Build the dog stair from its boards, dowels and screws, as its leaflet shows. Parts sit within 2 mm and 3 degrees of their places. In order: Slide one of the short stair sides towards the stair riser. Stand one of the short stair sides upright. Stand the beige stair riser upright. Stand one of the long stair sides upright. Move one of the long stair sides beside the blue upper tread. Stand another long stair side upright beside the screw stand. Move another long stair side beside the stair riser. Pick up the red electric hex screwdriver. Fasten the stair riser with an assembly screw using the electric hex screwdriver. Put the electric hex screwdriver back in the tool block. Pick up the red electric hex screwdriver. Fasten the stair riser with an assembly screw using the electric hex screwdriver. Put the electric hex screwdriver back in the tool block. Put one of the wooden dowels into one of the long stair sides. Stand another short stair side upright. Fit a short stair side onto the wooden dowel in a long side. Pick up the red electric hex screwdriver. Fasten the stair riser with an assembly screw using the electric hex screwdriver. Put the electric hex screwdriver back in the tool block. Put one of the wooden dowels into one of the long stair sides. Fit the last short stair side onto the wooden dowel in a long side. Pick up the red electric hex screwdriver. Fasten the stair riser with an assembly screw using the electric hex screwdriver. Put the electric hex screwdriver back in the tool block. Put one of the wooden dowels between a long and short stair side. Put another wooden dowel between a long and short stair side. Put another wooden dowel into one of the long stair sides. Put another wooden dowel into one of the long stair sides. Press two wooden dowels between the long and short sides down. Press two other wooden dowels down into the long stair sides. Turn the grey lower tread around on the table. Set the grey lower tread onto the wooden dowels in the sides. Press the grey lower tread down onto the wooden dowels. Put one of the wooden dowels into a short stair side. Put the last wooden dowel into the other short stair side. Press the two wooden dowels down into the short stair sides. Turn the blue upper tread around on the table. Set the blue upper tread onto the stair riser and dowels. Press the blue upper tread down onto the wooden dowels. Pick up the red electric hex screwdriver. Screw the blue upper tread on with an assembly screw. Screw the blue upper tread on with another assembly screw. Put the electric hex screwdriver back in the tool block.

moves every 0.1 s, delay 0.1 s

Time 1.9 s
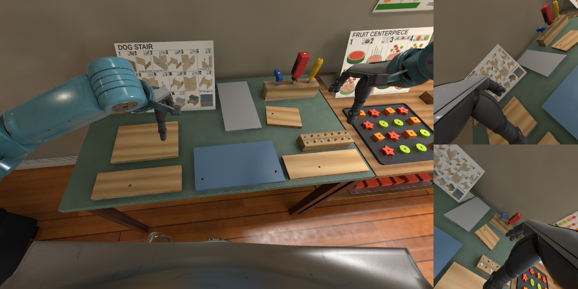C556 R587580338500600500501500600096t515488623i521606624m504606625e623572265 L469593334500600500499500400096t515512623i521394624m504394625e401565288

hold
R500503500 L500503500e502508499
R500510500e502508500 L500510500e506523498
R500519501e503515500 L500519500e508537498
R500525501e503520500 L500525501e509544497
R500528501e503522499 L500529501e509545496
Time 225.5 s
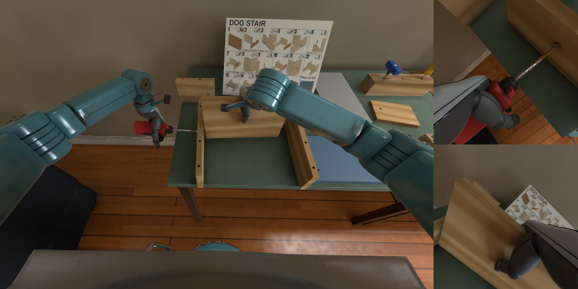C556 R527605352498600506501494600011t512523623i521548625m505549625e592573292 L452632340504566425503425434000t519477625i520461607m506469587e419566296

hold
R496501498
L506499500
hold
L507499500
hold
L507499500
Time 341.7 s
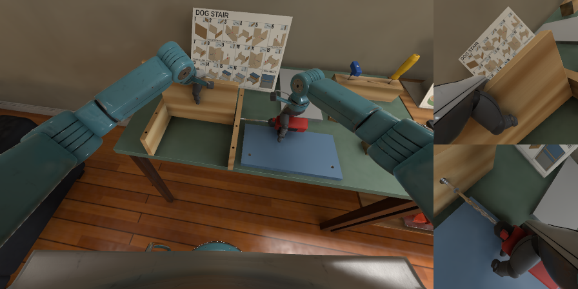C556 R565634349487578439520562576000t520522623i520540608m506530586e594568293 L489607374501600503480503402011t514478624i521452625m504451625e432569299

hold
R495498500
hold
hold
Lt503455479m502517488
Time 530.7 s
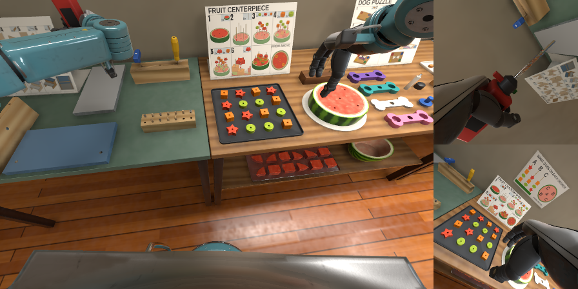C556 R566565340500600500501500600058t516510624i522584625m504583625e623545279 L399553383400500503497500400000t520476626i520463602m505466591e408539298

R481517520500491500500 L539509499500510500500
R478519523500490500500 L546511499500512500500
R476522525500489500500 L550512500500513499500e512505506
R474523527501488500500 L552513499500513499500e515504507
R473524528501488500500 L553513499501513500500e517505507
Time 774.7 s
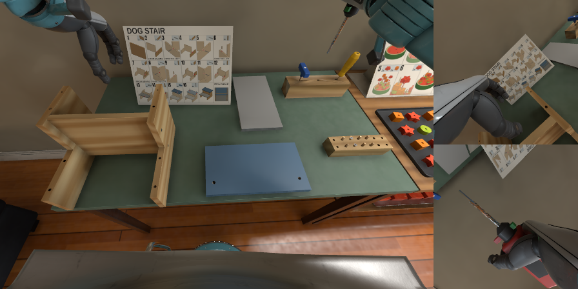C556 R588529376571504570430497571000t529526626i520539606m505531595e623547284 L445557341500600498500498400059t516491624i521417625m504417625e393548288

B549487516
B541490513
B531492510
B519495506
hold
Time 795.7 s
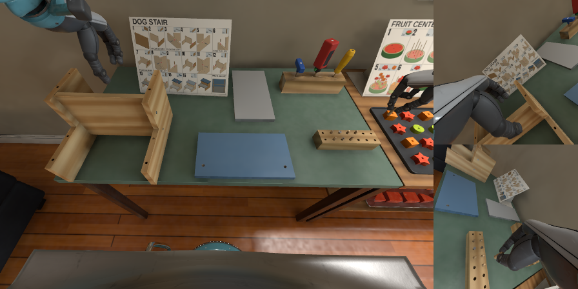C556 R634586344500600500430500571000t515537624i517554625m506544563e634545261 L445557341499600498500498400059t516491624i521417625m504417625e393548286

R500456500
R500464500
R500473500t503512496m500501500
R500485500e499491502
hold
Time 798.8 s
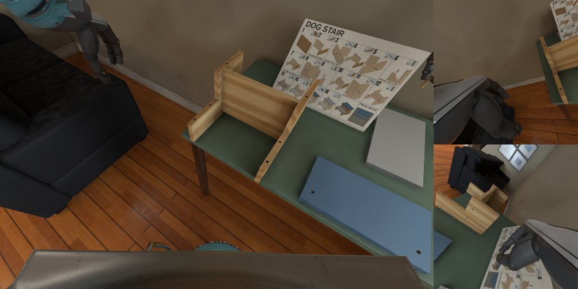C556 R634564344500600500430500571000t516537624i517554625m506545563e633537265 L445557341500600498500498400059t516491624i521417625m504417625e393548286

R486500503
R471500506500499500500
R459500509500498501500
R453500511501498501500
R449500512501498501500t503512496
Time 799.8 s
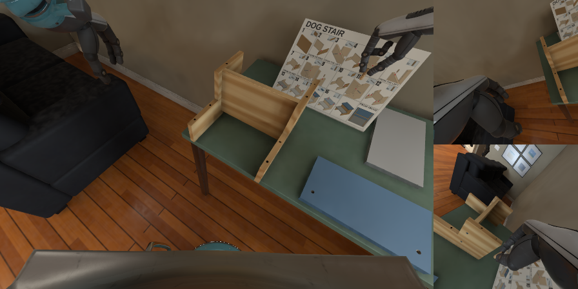C556 R597564352499600501426499568000t517537624i517554625m506545563e629540272 L445557341499600498500498400059t516491624i521417625m504417625e393548286

R447500512
R446500512501498501500
R446500512501498501500
R447500512500497501500e476498524
R447500512501497501500
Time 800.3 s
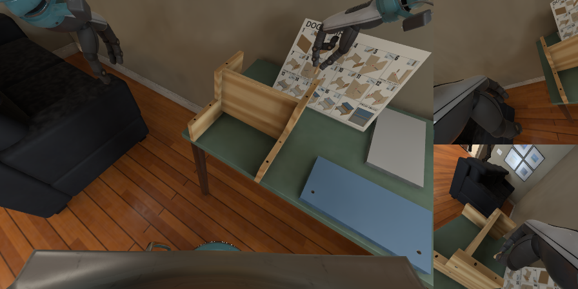C556 R568564358498600501424497565000t517537624i517554625m506545563e619541284 L445557341499600498500498400059t516491624i521417625m504417625e393548286

R447500512501498501500
R447500512501498501500
R447499512501498501500
R446500512501498501500
R446500512501498501500
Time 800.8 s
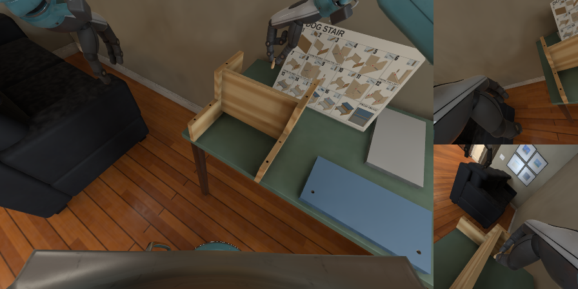C556 R541564364496600502421496561000t517537624i517554625m506545563e603540297 L445557341499600498500498400059t516491624i521417625m504417625e393548286

R447500512501498501500e460493517
R447500512501498501500
R447500512501498501500
R448503511501497501500
R456515510
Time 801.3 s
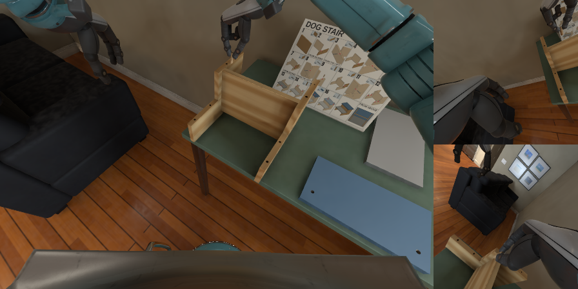C556 R512564371495600502419494558000t517537624i517554625m506545563e581538306 L445557341499600498500498400059t516491624i521417625m504417625e393548286

R467530508
R483545504
R495552501
R501554500e503527497
R501551500e501524497
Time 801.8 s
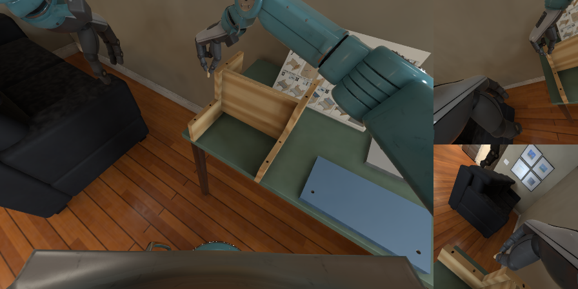C556 R498581374494600503418494557000t517537624i517554625m506545563e567545306 L445557341499600498500498400059t516491624i521417625m504417625e393548286

R500545500e499521496
R500538500
R500530500
R500522500500499500500
R500512500
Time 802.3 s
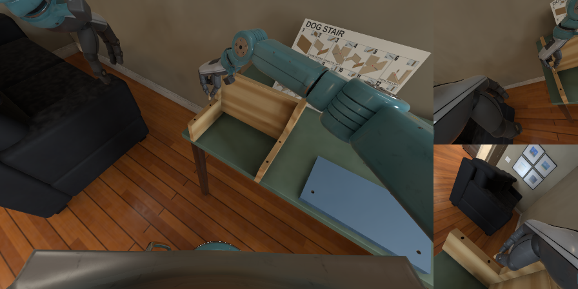C556 R498603374494600503418493556000t517537624i517554625m506545563e566555304 L445557341500600498500498400059t516491624i521417625m504417625e393548286

hold
hold
hold
hold
R500503500
R500505500
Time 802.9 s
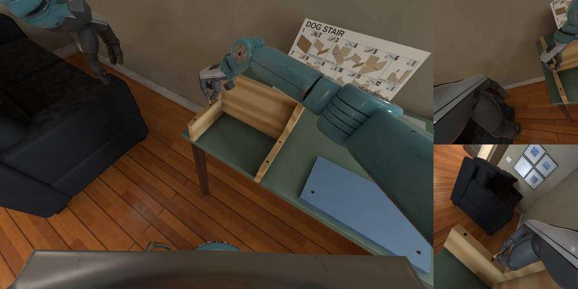C556 R498606374494600503417493556000t517537624i517554625m506545563e566557304 L445557341500600498500498400059t516491624i521417625m504417625e393548286

R500507500
R499506500
R499504500
hold
hold
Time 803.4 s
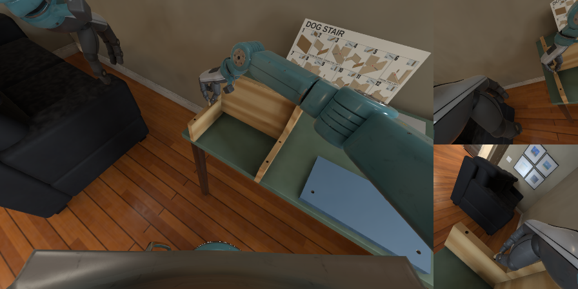C556 R498608374494600503417493556000t517537624i517554625m506545563e565558304 L445557341500600498500498400059t516491624i521417625m504417625e393548286

hold
R500501500
R500502500
R500503500
R500503500
R500504500t501513496i501489496
R500505500
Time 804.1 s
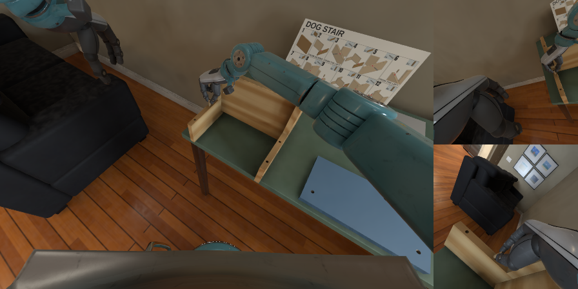C556 R498609374494600503417493556000t517537624i517554625m506545563e565558304 L445557341500600499500499400059t516491624i521417625m504417625e393548286

hold
R500504499500500500500
hold
hold
hold
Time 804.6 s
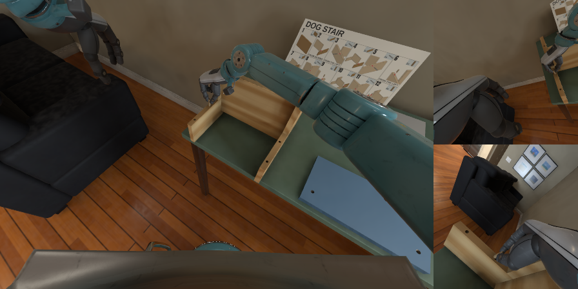C556 R498609374493600503417493556000t516538624i516555625m506545563e565559304 L445557341500600499500499400059t516491624i521417625m504417625e393548286

hold
R500500500500500500500
hold
R500501501
hold
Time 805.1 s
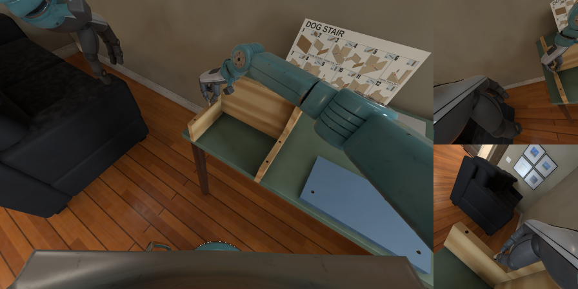C556 R498609374493600503417493556000t516538624i516555625m506545563e565559303 L445557341500600498500498400059t516491624i521417625m504417625e393548286

R500500500
hold
hold
hold
Rt501508498i502491497
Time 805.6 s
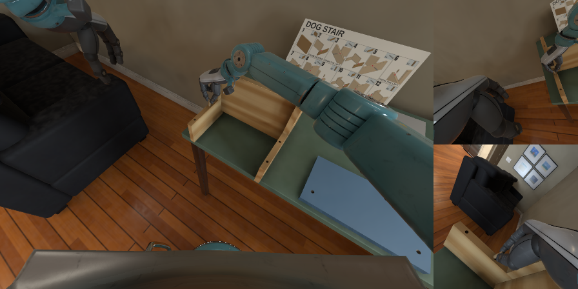C556 R498609374493600503417493556000t516538624i516555626m506545563e565559303 L445557341500600498500498400059t516491624i521417625m504417625e393548286

Rt500502499i500497499
Rt500499500i500501500
Rt500499500i499502500
Rt500499500i500502500
Rt501498500i500502500
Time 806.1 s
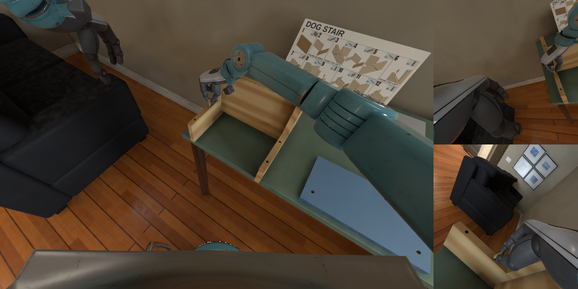C556 R498609374493600503417493556001t516536624i516557626m506545563e565559303 L445557341500600498500498400059t516491624i521417625m504417625e393548286

Rt500493500i499508500m500500502
Rt500492500m500499505
Rt499495500m500498507
Rm500499504
Rm500500502
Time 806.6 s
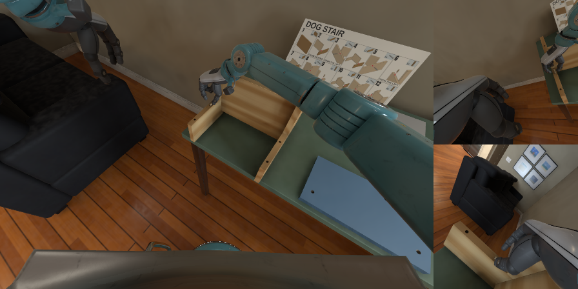C556 R498609374493600503417493556011t516528624i515565626m506544569e565559303 L445557341500600498500498400059t516491624i521417625m504417625e393548286

Rm500500502
hold
Rm500500502
Rm500500502
Rm500500502
Rm500500502
Rm500500502
R500500499
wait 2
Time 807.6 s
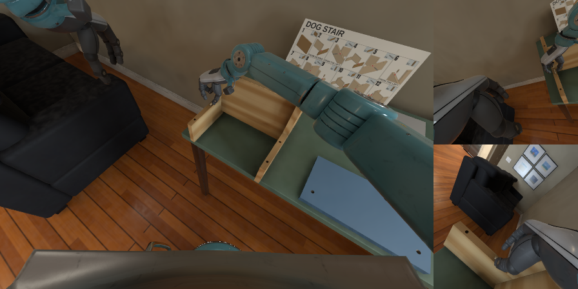C556 R498609374493600503417493556011t515528624i515565626m507543574e565559303 L445557341500600498500498400059t516491624i521417625m504417625e393548286

R500499500
R500494500
R501488500
R501479500
R500473500
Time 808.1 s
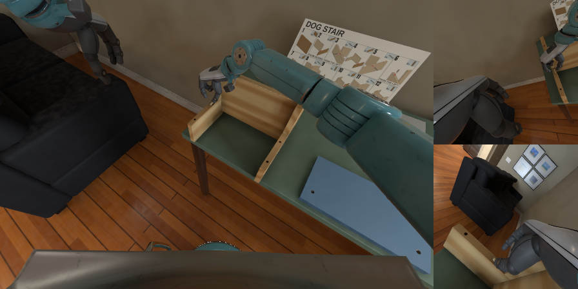C556 R498606374493600503417493556011t515528624i515565626m507543574e566558304 L445557341500600498500498400059t516491624i521417625m504417625e393548286

R499473500
R500478500
R500488500
hold
R500500500
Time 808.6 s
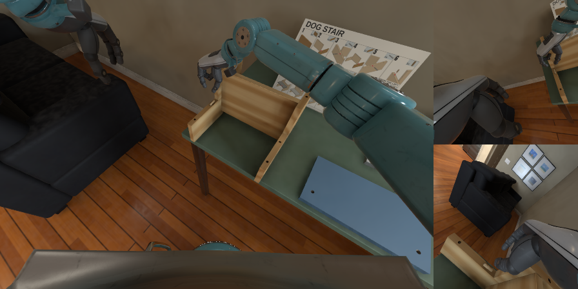C556 R498595374493600503417493556011t515528624i515565626m507543574e568553305 L445557341500600498500498400059t516491624i521417625m504417625e393548286

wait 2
R498500497503500496500
R496500494507500492500
R494500492509501490500
R494500493508501491500
R496500496505500494500
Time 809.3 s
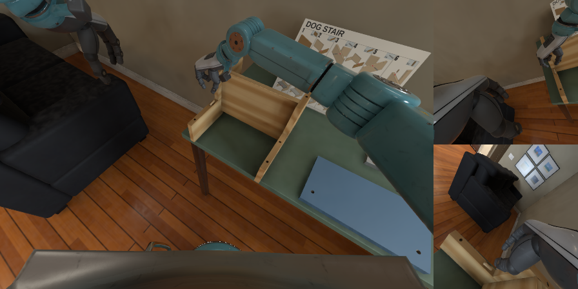C556 R497595372502599511417496556011t515528624i515565626m507543574e569552305 L445557341500600498500498400059t516491624i521417625m504417625e393548286

hold
hold
hold
R500500499t500496501i500506501
Rt499484503i499519502
Rt500470501i500532500
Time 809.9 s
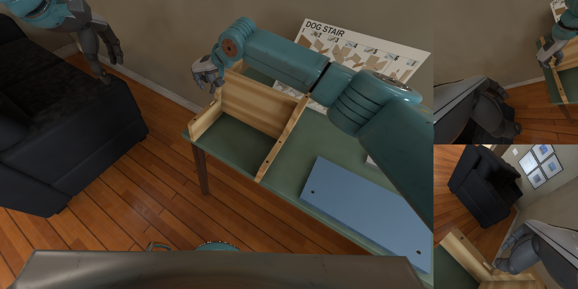C556 R496595371508598516417498556015t515526625i515569626m507543574e569551305 L445557341500600498500498400059t516491624i521417625m504417625e393548286

Rt500466498i500532497
Rt501475496i501521496
hold
hold
hold
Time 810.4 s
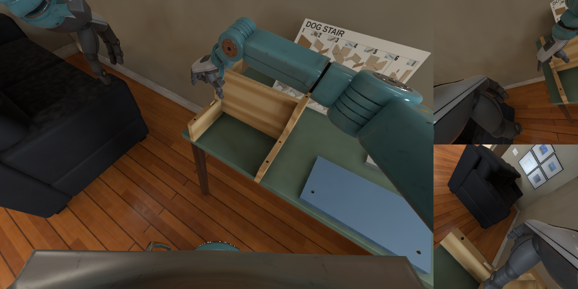C556 R496595371508598516417498556069t515490623i515604624m506543574e569551305 L445557341500600498500498400059t516491624i521417625m504417625e393548286

Rt500499500
R500501501t500507502i500498501
R502507502502500499500t500513501i500493501
R503514504503500497500t500515500i500489501
R504517505503500496500t500511496i500488499
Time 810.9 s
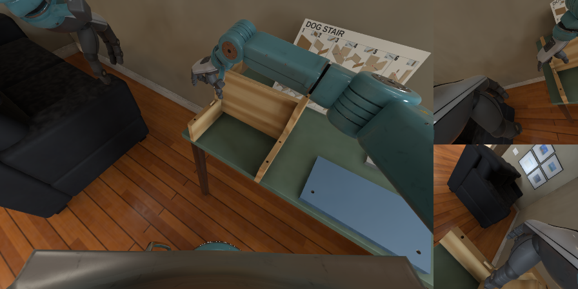C556 R497598372509598518417498556055t516500624i515597625m506543574e569553305 L445557341500600498500498400059t516491624i521417625m504417625e393548286

R504518505503500496500t500509491i500487492
R504518505503500497500t500512484i500487485
R504518505503500497500t501510486i501488484e498504499
R504516505503500497500t501512491i501490490
R503513504503500497500t501511496i501490496
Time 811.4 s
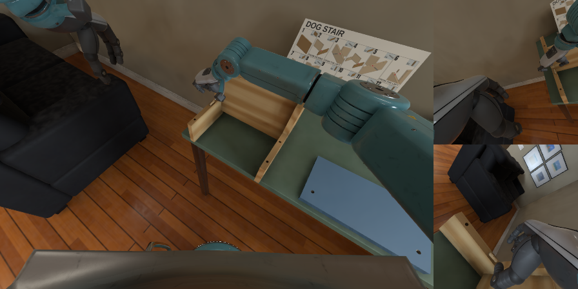C556 R499606374515596522417500556030t516516608i516577609m506543574e567555304 L445557341499600498500498400059t516491624i521417625m504417625e393548286

R502508503t500510499i501489500
R501503501t500509499i501489500
Ri501495500
Rt501504500i501497500
Rt500497500
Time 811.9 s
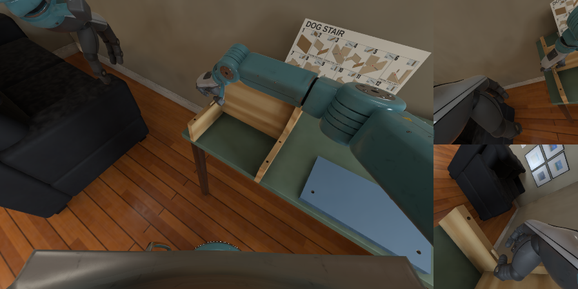C556 R500609375517596524417500556009t517530606i518564608m506543574e566556304 L445557341500600498500498400059t516491624i521417625m504417625e393548286

Ri501495499m500500498
Rt501500500i499499500m499500500
Rt500501500i499499500
Rt500504499i500498499m500500499
R500502500t500504500i500499500m500500501
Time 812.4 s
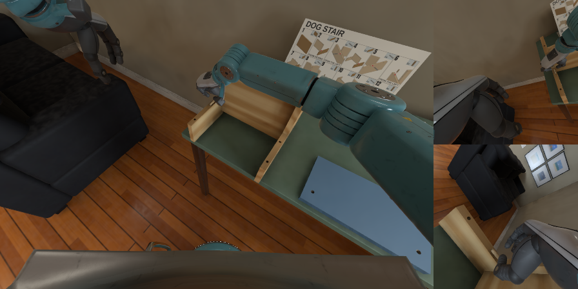C556 R500609375517596524417501556008t517529606i518561608m506543574e566556304 L445557341500600498500498400059t516491624i521417625m504417625e393548286

R500507502501500501500t500501500i500499500m501500500
R500511503501500502500t500501501i500501501m500500501
R500512503502500502500t500500499i500499500
R500509502t500503499i500497499m500500498
R500505501t500501500i500501500m500500501
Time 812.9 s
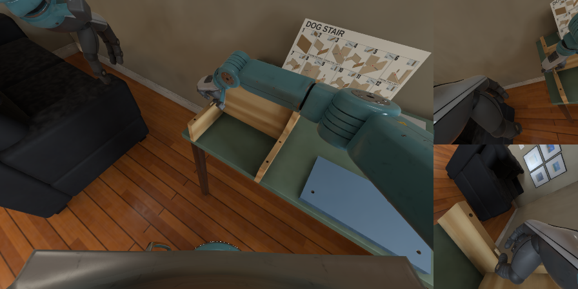C556 R500613376515595526417498556005t517532606i518561608m506543574e566558304 L445557341500600498500498400059t516491624i521417625m504417625e393548286

Ri500501500m500500501
hold
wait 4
R500502500
R501505500500500501500
R501506499
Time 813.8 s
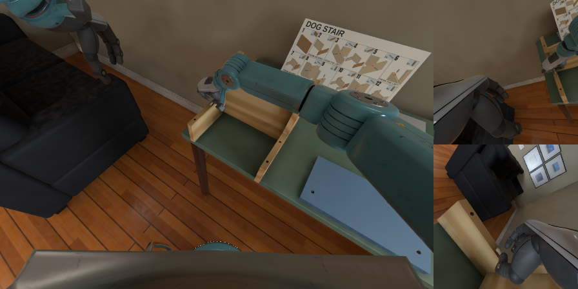C556 R500614377515595526417497556005t517532606i518561608m506543574e566559303 L445557341500600498500498400059t516491624i521417625m504417625e393548286

R501505500
R500503500
R500502500
hold
hold
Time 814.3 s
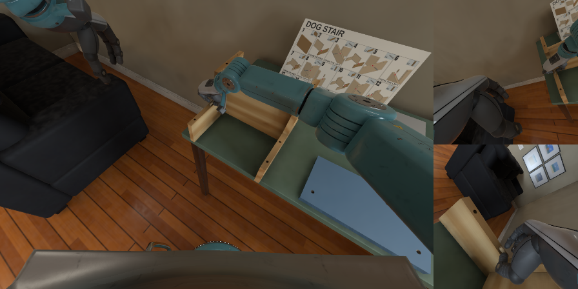C556 R500616376514595526417497556005t517532606i518561608m506543574e566560303 L445557341500600498500498400059t516491624i521417625m504417625e393548286

hold
hold
R500501500
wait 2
R500501500
hold
R500502500
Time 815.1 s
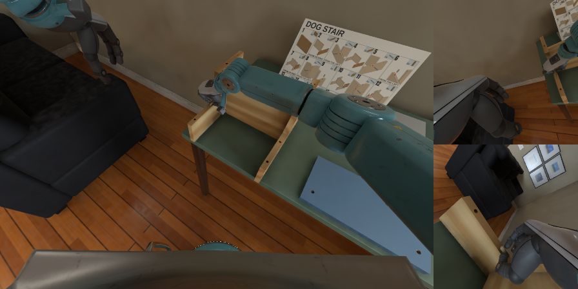C556 R500617377514595526417497556005t517532606i518561608m506543574e566561303 L445557341500600498500498400059t516491624i521417625m504417625e393548286

hold
hold
hold
Rt500505500i500495500
hold
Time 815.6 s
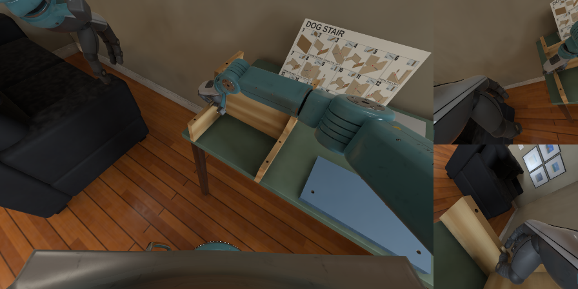C556 R500617377514595526417497556004t517533607i518561608m506543574e566561303 L445557341500600498500498400059t516491624i521417625m504417625e393548286

R500501500t500500499i500499500
Rt501502498i501498498m500500499
Rt501503498i501497497m500500497
hold
Rt501504499m500500497
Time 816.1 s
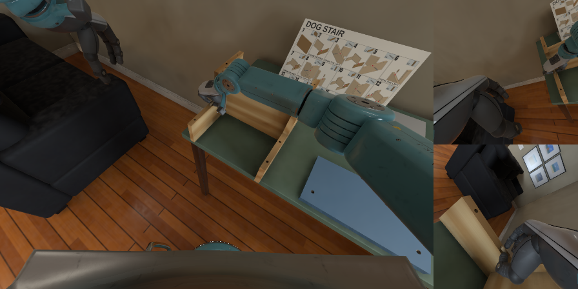C556 R500617377514595526417497556004t517533606i518561608m506543572e566561303 L445557341500600498500498400059t516491624i521417625m504417625e393548286

Ri501496498m500500497
Rm500500497
hold
Ri500496498m500500497
hold
hold
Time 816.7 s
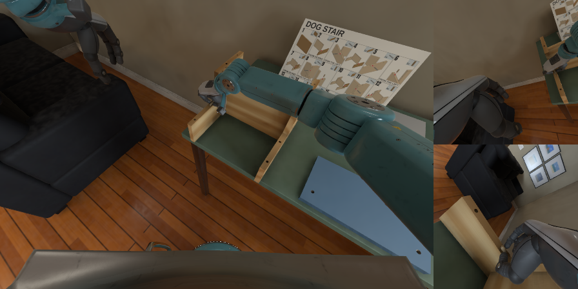C556 R500617377514595526417497556004t517533606i518561608m506543567e566561303 L445557341500600498500498400059t516491624i521417625m504417625e393548286

R500502500m500501498
hold
R500501500
hold
hold
